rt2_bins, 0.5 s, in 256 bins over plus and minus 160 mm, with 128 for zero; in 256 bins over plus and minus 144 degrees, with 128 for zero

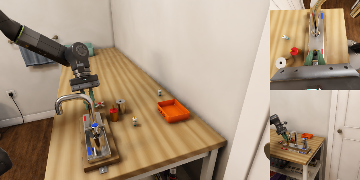R 427 -350 908, -28 -41 -87, -83 56 0, 16. Camera 22 -834 1262, 76 49 -44, 52 -85 -5

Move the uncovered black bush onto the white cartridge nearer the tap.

0 130 123 162 128 128 131 226
